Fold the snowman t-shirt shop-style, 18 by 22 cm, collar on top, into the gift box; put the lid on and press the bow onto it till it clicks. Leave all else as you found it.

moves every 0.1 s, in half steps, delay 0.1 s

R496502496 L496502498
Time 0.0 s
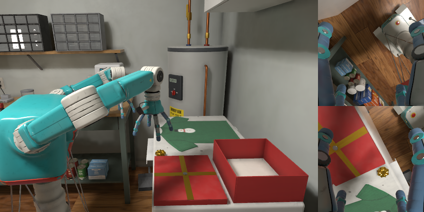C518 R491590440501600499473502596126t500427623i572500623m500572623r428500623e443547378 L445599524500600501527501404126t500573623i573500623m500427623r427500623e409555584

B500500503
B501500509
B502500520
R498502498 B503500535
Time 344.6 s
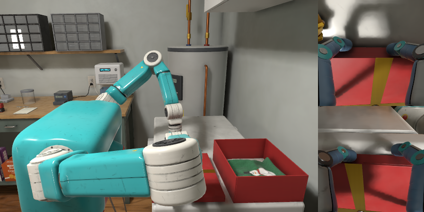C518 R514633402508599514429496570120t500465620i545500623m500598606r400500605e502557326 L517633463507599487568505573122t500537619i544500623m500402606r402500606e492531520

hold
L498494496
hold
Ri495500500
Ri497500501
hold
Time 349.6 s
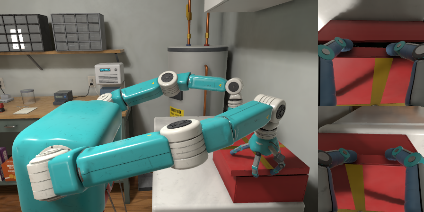C518 R578605399509599513429497570119t500465620i536500624m500598606r400500605e510561357 L581606460507599487568505573121t500537619i543500624m500402606r402500606e510554495

B503500501
B504500502
B504500503
B504500504
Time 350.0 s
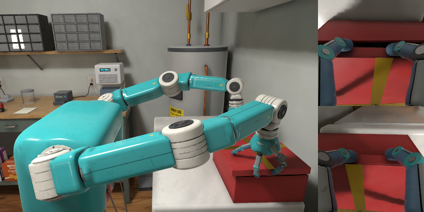C518 R580605399509599513429497570119t500465620i536500624m500598606r400500605e512561357 L582606460507599487568505573121t500537619i543500624m500402606r402500606e511554495

B505500503
B505500503
B504500502
L498496498
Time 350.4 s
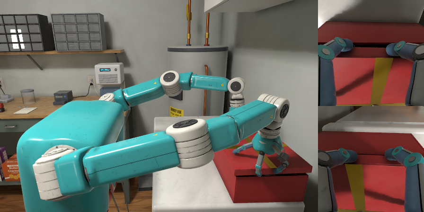C518 R582606400509599513428497570119t500465620i536500624m500598606r400500605e514561357 L584606461507599487568505573121t500537619i543500624m500402606r402500606e512554495

R496496500 L496494500 B496500498
B490500496
B491501495
Ri498500500 Li501500498
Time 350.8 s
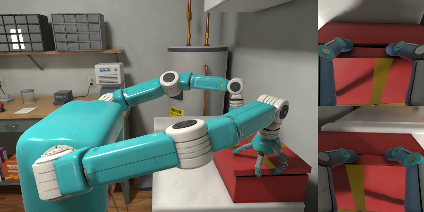C518 R579606400509599514428497570119t500466620i535500624m500598606r400500605e511561357 L581606461507599487568505573121t500537619i542500624m500402606r402500606e510554495

R502498500
Li503500497
Ri498500500 Li501500499
hold
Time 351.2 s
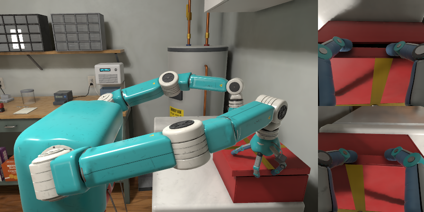C518 R579606399509599514429497570118t500466620i535500624m500598606r400500605e511561357 L581606460507599487568505573121t500537619i544500622m500402606r402500606e510554495

L498498500i499500501
hold
Li499500501
hold
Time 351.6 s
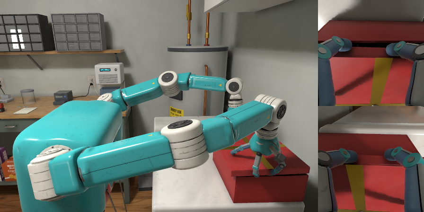C518 R579605398509599514429497570118t500466620i535500624m500598606r400500605e510561357 L581606460507599487568505573121t500537619i544500622m500402606r402500606e510554495

hold
hold
hold
hold
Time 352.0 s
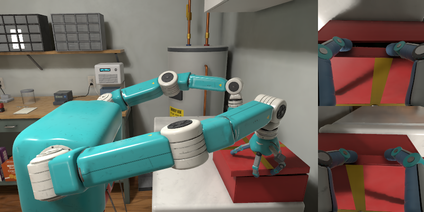C518 R579605398509599514429497570118t500466620i535500624m500598606r400500605e510561357 L581606460507599487568505573121t500537619i544500623m500402606r402500606e510554495

hold
hold
B498500499
B495500498
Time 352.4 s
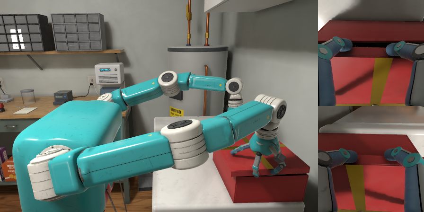C518 R579605398509599514429497570118t500466620i535500624m500598606r400500605e510561357 L581606460507599487568505573121t500537619i544500623m500402606r402500606e510554495

B495500498
B496500499
R500498500 L500500500 B501500500
R502500502 L502502502
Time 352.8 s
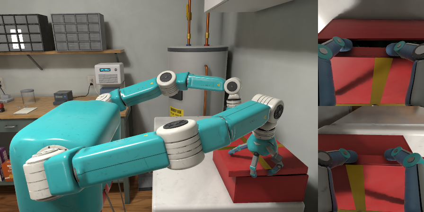C518 R576605398509599514429497570118t500466620i535500624m500598606r400500605e509561356 L579606459507599487569505572121t500537619i544500623m500402606r402500606e509554494

R506502501502498500500 L504502504
R502498504504498500500 L500498504500498500500
R502496504506498499500 L500496504
R509502505506498499500t500502500i498500500 L504502504
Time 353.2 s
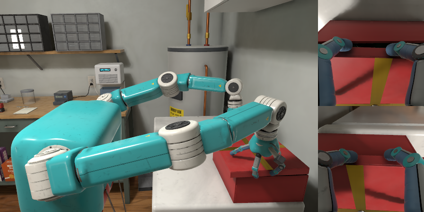C518 R578605398509598516428495570118t500466620i534500624m500598606r400500605e509562358 L581606460507599487568505573121t500536619i543500623m500402606r402500606e509555494

R511502505504498500500 L507502505
R507498505504498500500 L502500504500498500500
R504496504504498500500i497500500 L500498504
R502498502 L502500502
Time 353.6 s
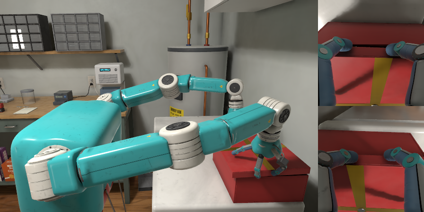C518 R580606399508598519427493568117t500467620i534500625m500598606r400500605e509564362 L582607461507599487567505574121t500536619i543500623m500402606r402500606e510556493

R502498502502498500500i498500500
hold
L498496500
L498496500
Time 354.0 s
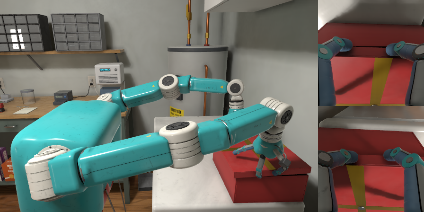C518 R581607399508598521427492568117t500467620i534500625m500598606r400500605e509564363 L583608461507599487567505574121t500536619i543500623m500402606r402500606e510557492

hold
hold
R500496502502500500500 L500496500
hold
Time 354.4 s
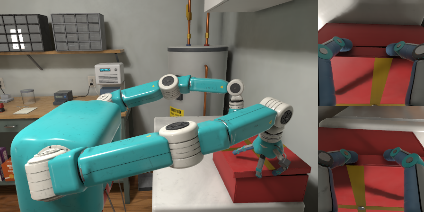C518 R581607400508597521427491568117t500467620i534500625m500598606r400500605e509564364 L583608462507599487567505574121t500536619i543500623m500402606r402500606e510557492

R500498502502498500500 L500496500
R502496502504498498500 L500496502
R502496502 L500496502
R502496500504500500500 L500496500500498500500
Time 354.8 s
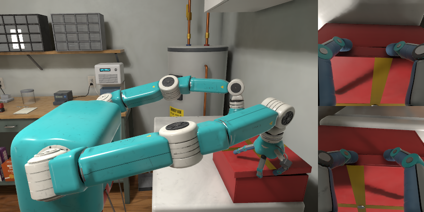C518 R582607400509597523426491567117t500467620i534500625m500598606r400500605e509565365 L583608462507599487567505574121t500537619i543500623m500402606r402500606e510558491

L500496500
hold
hold
R496500502 L498500500
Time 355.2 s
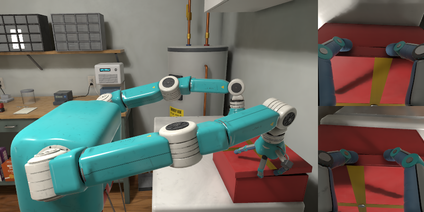C518 R582607400508597524426490567117t500467620i534500625m500598606r400500605e509565365 L584608462507599487567505574121t500537619i543500623m500402606r402500606e510559490

R496504502 L498504500
R498504500 L498506500
R500504500 L498506498i499500501
R500504500 L500504500
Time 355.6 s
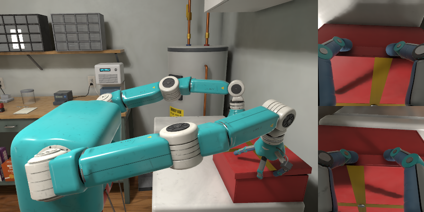C518 R582608400508597524426490567117t500467620i534500625m500598606r400500605e509566365 L584609462507599487567505574121t500537619i544500623m500402606r402500606e511559491

R500504500 L500504500i498500501
R500504500 L500504498
R498504502 L500502500i498500500
R498502502 L500502500i498500499
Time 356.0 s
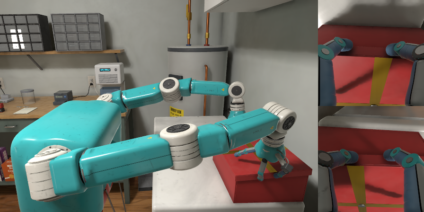C518 R583610400508597524426490567117t500467620i533500625m500598606r400500605e510567365 L584611462507599487567505574121t500536619i543500624m500402606r402500606e511561490

R498500500 L498500498
Li499500498
hold
Li500500499
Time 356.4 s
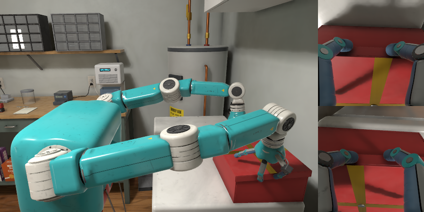C518 R583610400508597524426490567117t500467620i533500625m500598606r400500605e510567365 L584611462507599487567505574121t500536619i543500622m500402606r402500606e511561490

hold
L498498500
R498500500 L498500500
R498502500 L498502500
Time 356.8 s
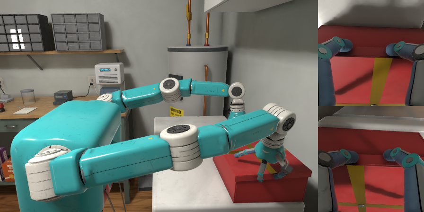C518 R583610400508597524426490567117t500467620i533500625m500598606r400500605e510567365 L584612462507599487567505574121t500536619i543500622m500402606r402500606e511561490

R498502500 L498502498
R498502500 L498502498i500500502
R498502500 L498502500
R498502500 L498504500i498500502
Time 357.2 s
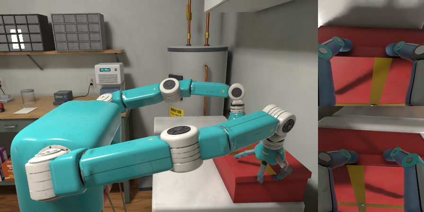C518 R583612400508597524426490567117t500467620i533500625m500598606r400500605e510568364 L584613462507599487567505574121t500536619i544500623m500402606r402500606e511561491

R498502500 Li498500502
R498502500 L498500498i498500501
L498500498i498500500
Li499500498
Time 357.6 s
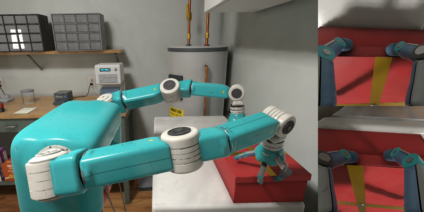C518 R583613400508597524426490567117t500467620i533500625m500598606r400500605e510568364 L584614462507599487567505574121t500536619i543500625m500402606r402500606e511562491

Li502500497
Li504500497
Rt500491501i505500500 Li503500497
Ri506500501 Li500500499
